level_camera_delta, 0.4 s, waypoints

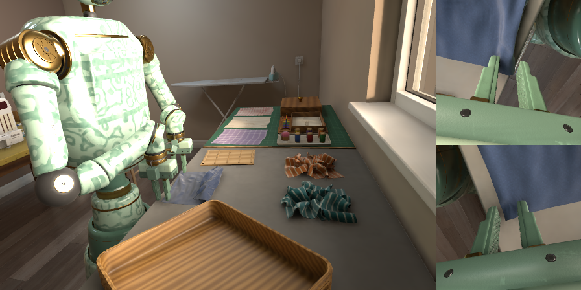R -213 435 802, 2 100 -1, 97 -2 -25, 23. L -183 435 1006, 0 100 1, -99 0 12, 23. Base. Camera 454, -3 33 95, 100 8 0

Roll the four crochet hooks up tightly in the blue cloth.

R499507500 L500507500500500500500 B500500500
